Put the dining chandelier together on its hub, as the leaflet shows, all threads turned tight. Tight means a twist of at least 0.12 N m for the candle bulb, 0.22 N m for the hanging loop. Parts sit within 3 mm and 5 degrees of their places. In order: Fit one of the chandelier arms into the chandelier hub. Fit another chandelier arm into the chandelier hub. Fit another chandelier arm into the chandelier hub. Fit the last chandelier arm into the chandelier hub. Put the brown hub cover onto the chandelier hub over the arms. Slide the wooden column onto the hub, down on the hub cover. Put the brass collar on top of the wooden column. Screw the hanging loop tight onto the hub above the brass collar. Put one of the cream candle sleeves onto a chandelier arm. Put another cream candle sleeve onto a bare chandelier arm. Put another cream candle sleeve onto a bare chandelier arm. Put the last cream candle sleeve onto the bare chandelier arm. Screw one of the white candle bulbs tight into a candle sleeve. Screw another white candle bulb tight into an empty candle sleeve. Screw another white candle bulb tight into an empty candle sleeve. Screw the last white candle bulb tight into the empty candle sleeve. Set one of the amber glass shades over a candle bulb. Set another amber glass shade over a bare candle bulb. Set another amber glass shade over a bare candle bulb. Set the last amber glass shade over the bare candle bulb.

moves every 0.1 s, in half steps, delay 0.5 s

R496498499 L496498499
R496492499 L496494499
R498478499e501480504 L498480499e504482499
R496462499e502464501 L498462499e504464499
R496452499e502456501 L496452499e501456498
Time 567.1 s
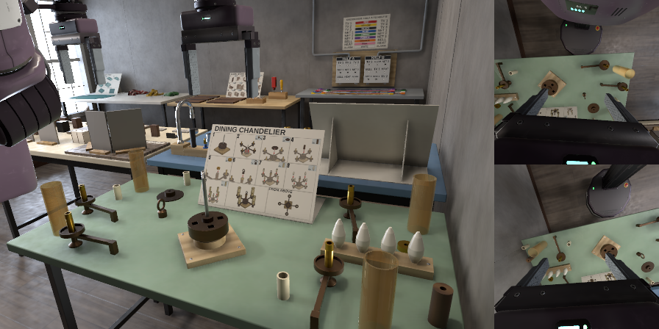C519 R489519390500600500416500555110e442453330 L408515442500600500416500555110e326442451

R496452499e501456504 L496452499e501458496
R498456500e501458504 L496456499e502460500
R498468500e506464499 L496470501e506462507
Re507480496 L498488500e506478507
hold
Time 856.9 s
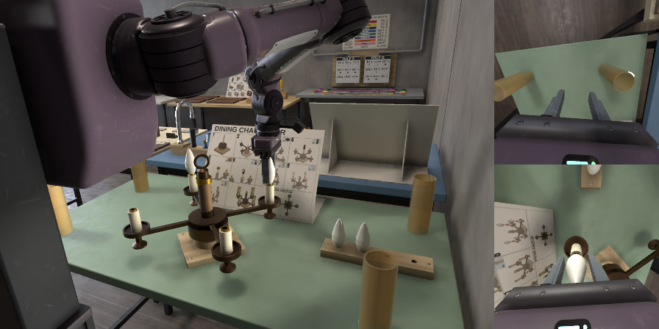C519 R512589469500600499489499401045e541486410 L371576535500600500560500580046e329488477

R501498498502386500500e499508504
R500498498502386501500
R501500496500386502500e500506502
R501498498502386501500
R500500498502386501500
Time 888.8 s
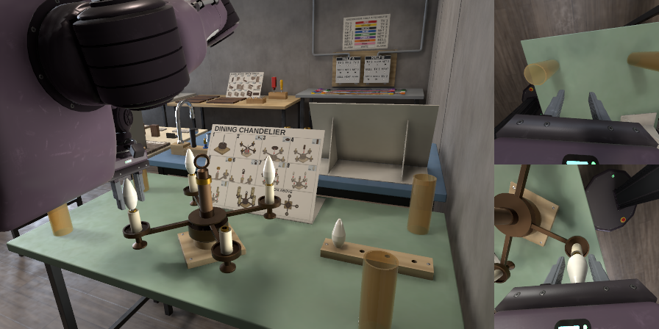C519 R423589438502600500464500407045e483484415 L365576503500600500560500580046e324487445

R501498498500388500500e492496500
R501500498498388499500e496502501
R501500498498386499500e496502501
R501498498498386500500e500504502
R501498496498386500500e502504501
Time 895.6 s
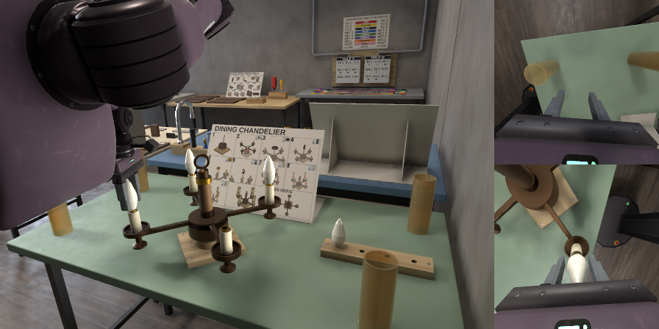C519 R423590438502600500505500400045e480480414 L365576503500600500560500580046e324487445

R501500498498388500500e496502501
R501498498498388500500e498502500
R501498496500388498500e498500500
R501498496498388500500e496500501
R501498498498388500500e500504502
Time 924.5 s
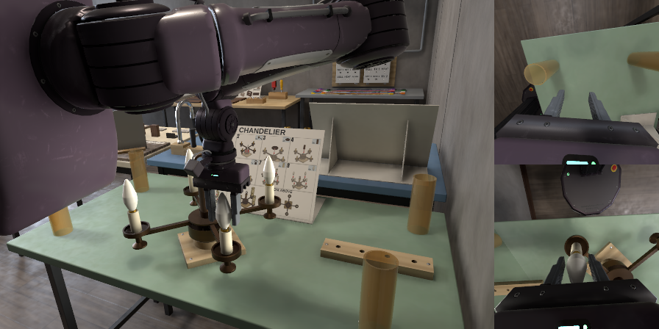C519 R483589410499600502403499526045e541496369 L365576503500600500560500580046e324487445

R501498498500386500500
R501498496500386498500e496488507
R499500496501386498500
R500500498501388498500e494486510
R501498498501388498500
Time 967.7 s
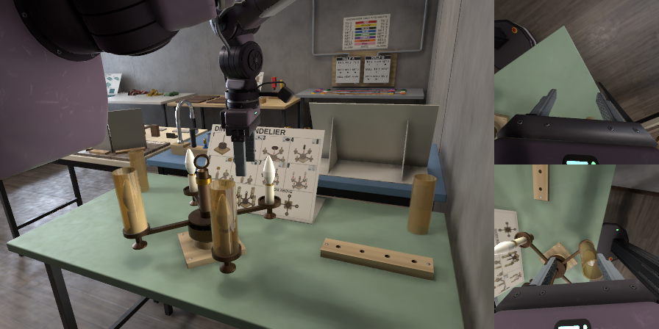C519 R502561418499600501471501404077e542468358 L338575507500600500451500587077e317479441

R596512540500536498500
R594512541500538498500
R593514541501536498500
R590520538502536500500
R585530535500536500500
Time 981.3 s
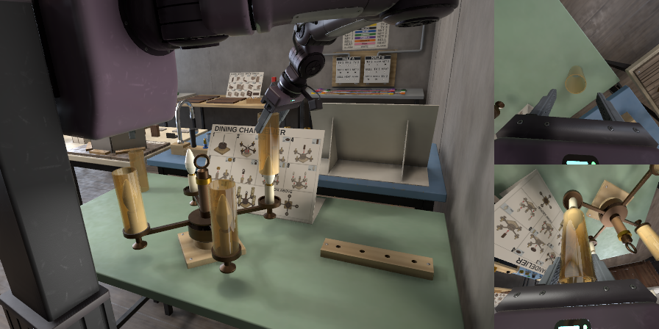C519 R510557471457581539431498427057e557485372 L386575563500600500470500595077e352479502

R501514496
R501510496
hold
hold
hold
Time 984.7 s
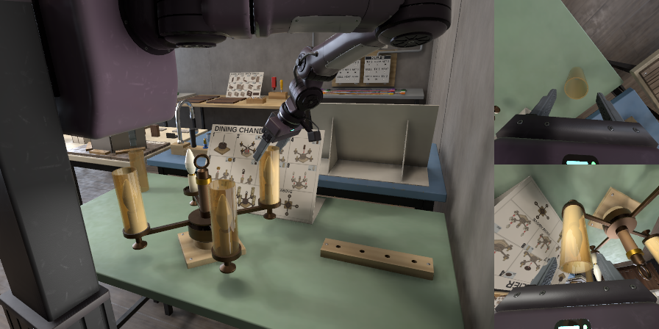C519 R510568471457582538432498427077e557489374 L386585563500600500471500596077e353483504

R551446465478484468500e488442536 L501498498
R553448464478484468500e481426533 Le509502504
R552450467480486470500e477422530
R544454471483486473500e477428524 L501494498500500500500
R539462474486488479500e478442518
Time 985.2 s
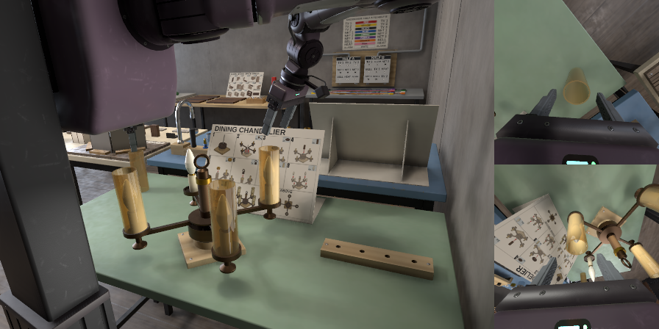C519 R519550465472594520440499420077e557476379 L386588563500600500471500596077e354484504

R532468480492492485500e480452509
R523478484496496491500e485468506
hold
L499498496
L499498496
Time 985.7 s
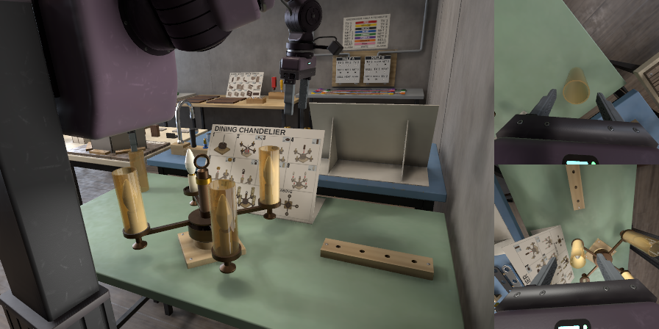C519 R531538458496600502451500413077e551458385 L386588563500600500471500596077e354484504

hold
hold
hold
L501496496
hold
L501496496
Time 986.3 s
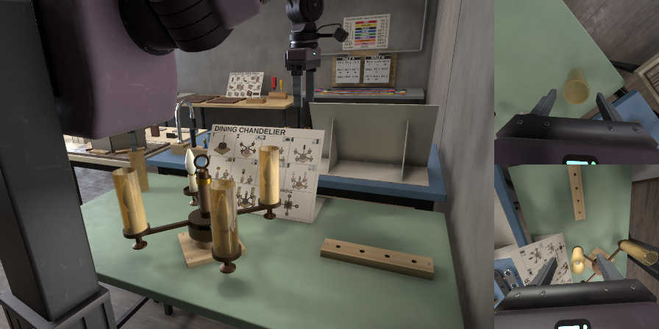C519 R534535456500600500452500412077e550454384 L386588563500600500471500596077e354484504

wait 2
L501516498
L504534499
L501548498
L501552498
L499546496
L501530498
L501514498
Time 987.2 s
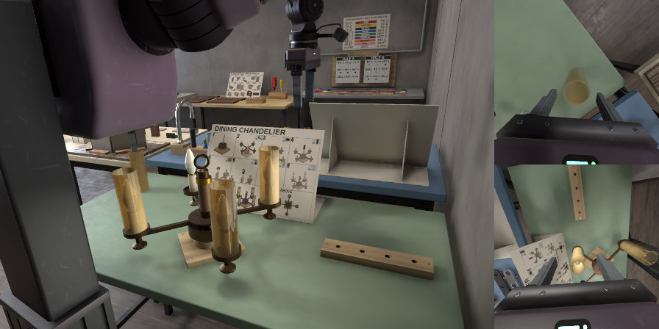C519 R534535456500600500452500412077e550454384 L386592563500600500471500596077e355486504

L501502496
hold
hold
L500498498500500500474
hold
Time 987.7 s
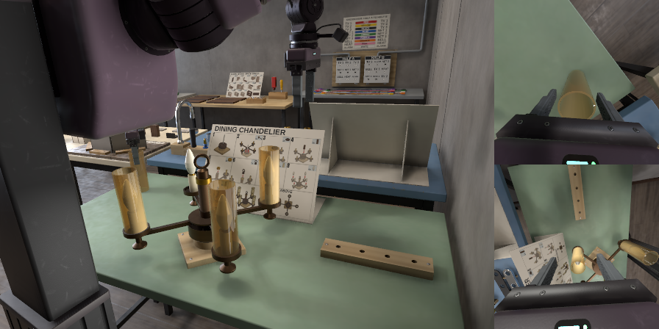C519 R534535456500600500452500412077e550454384 L386602563500600500471500596077e359491506

hold
L501496496
hold
hold
hold
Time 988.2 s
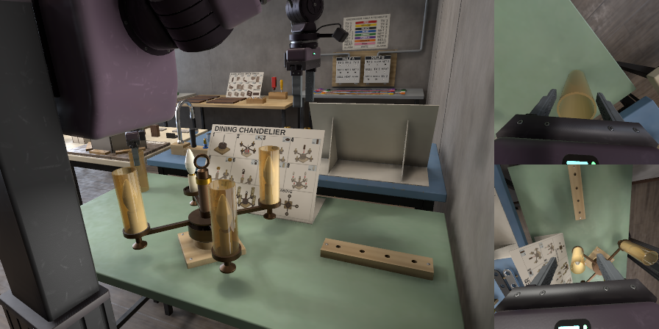C519 R534535456500600500452500412077e550454384 L386602563500600500471500596077e359491506

hold
L500496498500500500493
L500484498500500500504
L501468496
L501448496
L502432493
L509416487
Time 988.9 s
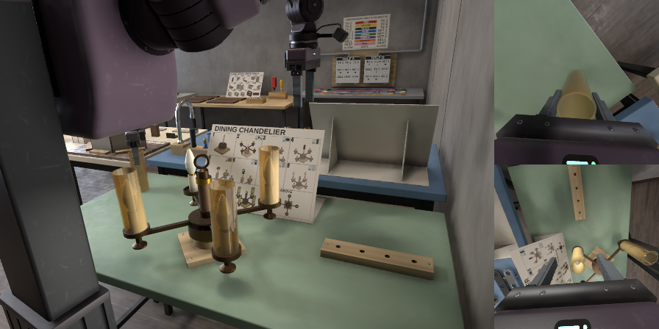C519 R534535456500600500452500412077e550454384 L386602563500600500471500596057e359491506

Re499500506 L518408479e481464490
L531408468
L544414454
L556426443
L561438438
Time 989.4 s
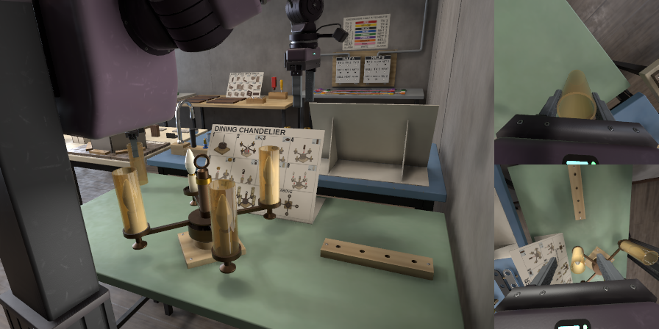C519 R534535456500600500452500412077e550454384 L386590562500600500471500596057e353485503

L566446432e504482501
L569452429498500499500e514472505
L569454429e523468509
L569454429e527464510
L569454429e533456510
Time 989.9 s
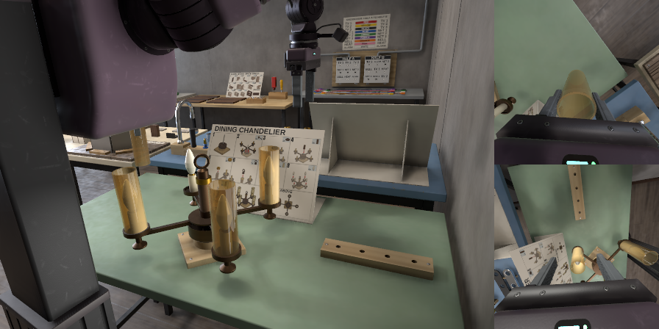C519 R534535456500600500452500412077e550454384 L397568551500600500471500596057e348479500

L569454429e540454511
L569454429e546452509
L567456430e547452507
L569454429500500498500e552446504
L569454429e558446500
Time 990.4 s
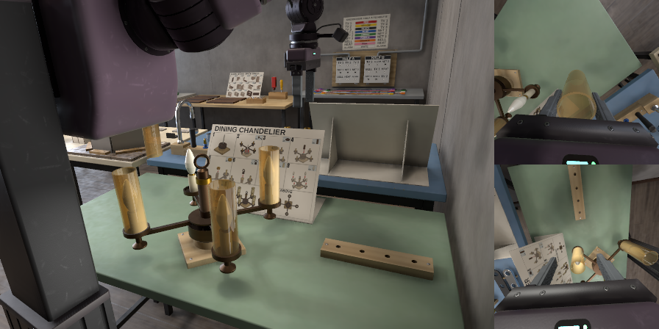C519 R534535456500600500452500412077e550454384 L416556533500600500471500596057e352470501

L565456430e559452498
L564458433e560450493
L557470441e558458494
L546486452e551476498
L528502471498502499500
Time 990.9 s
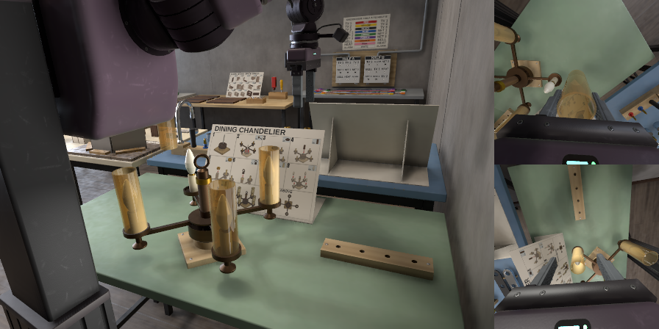C519 R534535456500600500452500412077e550454384 L435543514501600500471501596057e365456502

L509512487
L501514498
L498510499
hold
hold
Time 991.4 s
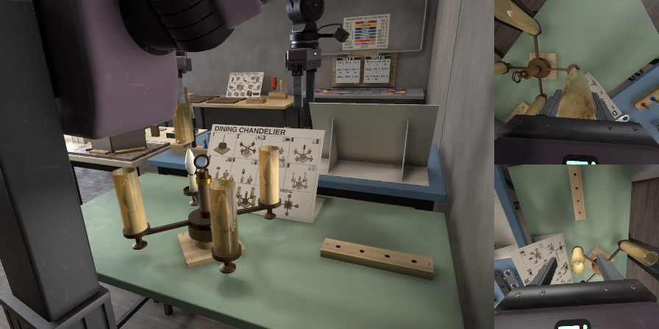C519 R534535456500600500452500412077e550454384 L450536499501600499471501596057e378447501

L500498498
L500498498
hold
hold
L496498499
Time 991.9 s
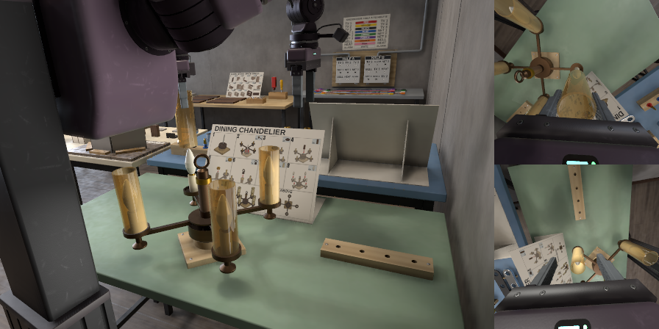C519 R534535456500600500452500412077e550454384 L451539498501600498472502596057e378448502

hold
hold
L498498499
hold
hold
L498508499
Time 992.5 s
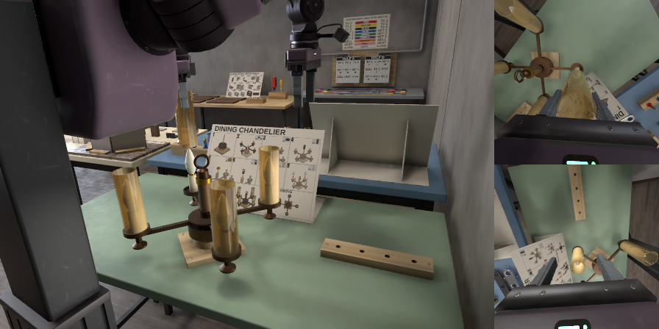C519 R534535456500600500452500412077e550454384 L451539498501600498472502596057e378449502

L498518499
L500530498
L499542496
L499558496e520522514
L499568496e524526515
L500574498e527532516
L500574498e527536516
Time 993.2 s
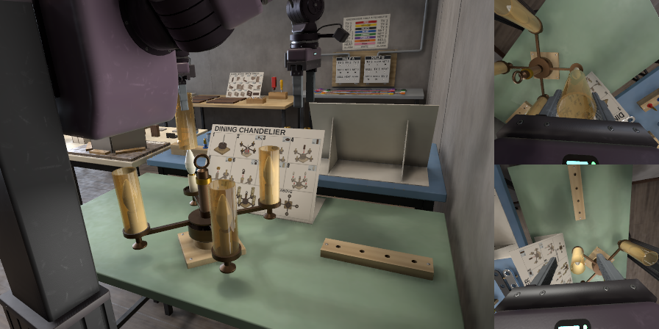C519 R534535456500600500452500412077e550454384 L451542499501600499472502596057e379450503

L497566497e524536515
L497554497e521530511
L499538496e516518506
L497522497e511512503
L500512498e505516505
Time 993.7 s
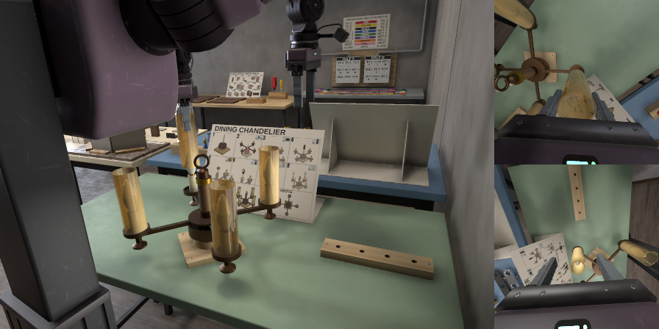C519 R534535456500600500452500412077e550454384 L451561498501600498472502596057e385458507

L500508498e503520505
L498504499
hold
L498498499
hold
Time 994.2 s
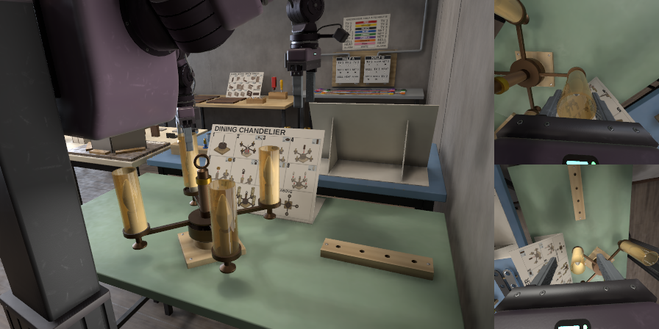C519 R534535456500600500452500412077e550454384 L451572498501600499472502596057e388464509

hold
L499500496
L497504497
L498508499
L498508499
L500508498
L500510498
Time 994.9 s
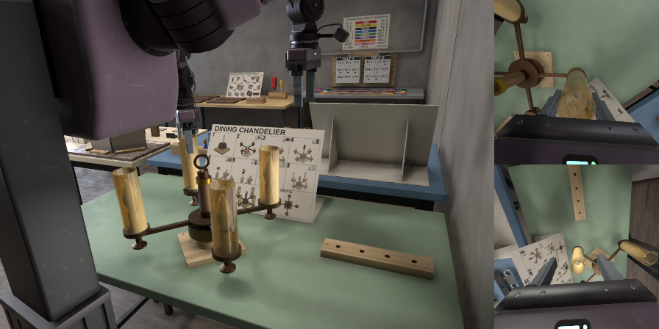C519 R534535456500600500452500412077e550454384 L451574498501600499472502596057e388465509

L498510499
L498508499
hold
hold
R498498499500500500533 L498502499500498500540
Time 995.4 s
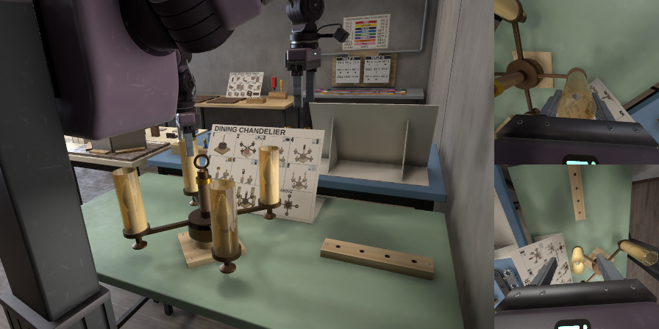C519 R534535456500600500452500412077e550454384 L451577498501600498472502596057e389467510

L498502499500498500540
L498502499500500500540
L498502499500500500540
L497502497500500500540
L500500498502500500540
L500498498502500500529
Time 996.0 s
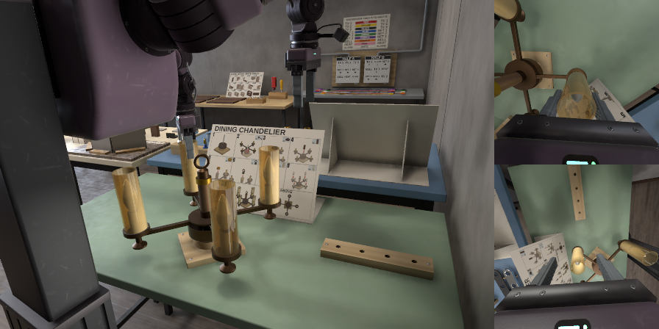C519 R534535456500600500452500412077e550454384 L451578498501600498471502596057e389468510

hold
hold
hold
L498498499
L498490499
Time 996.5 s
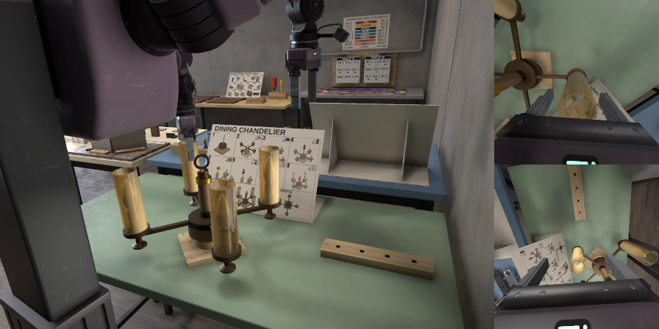C519 R534535456500600500452500412110e550454384 L451578498501600499471501596097e389468510

L498478499
L498462499
L498446499500502500500
L493432498500512500500e483460488
L489424499500526500500
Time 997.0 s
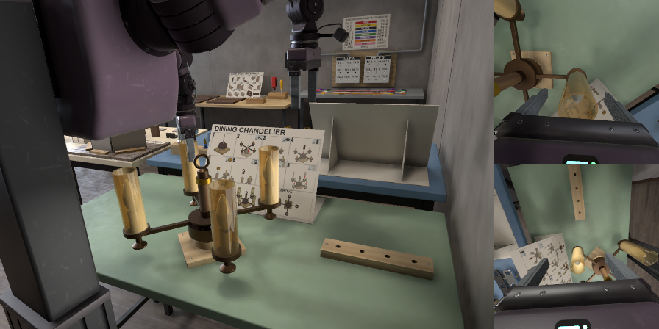C519 R534535456500600500452500412110e550454384 L451578498501600499471501596110e389468510

L479426499500544500500
L467436498500558502500
L458442498500564502500e458466479
L454446499500566500500e453470477
L454448499502566500500
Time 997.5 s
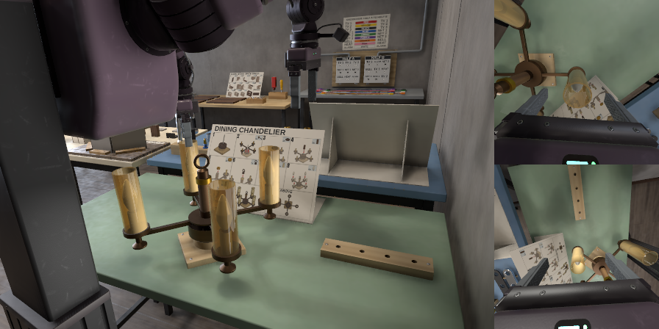C519 R534535456500600500452500412110e550454384 L450562498501600499481501598110e383459507

L454450499502564500500
L459456500500558500500
R500500498 L465462498500548502500
L468466497500536502500
L475472498500526500500e475492483
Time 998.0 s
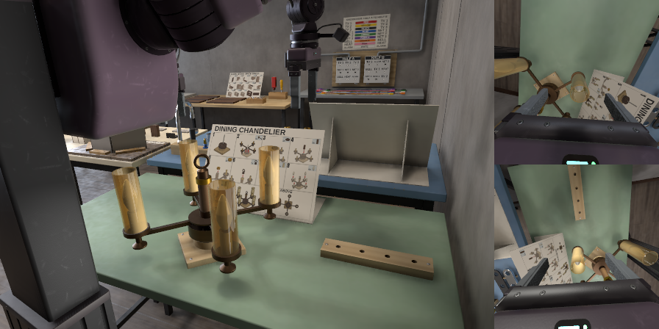C519 R534535456500600500452500412110e550454384 L440546498501600499539500592110e369451501

L485484499500514500500e487494489
L493494498
hold
hold
hold
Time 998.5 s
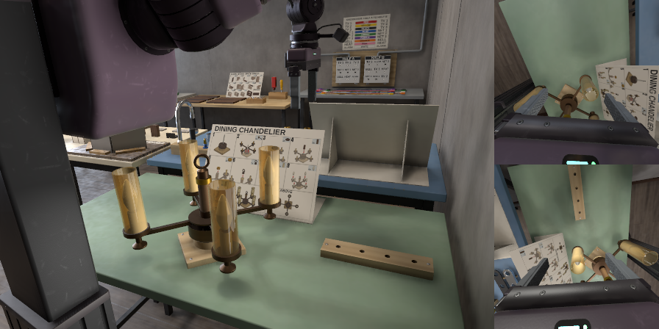C519 R534535456500600500452500412110e550454384 L431536498501600500573500569110e358450496

hold
hold
R496498499
hold
hold
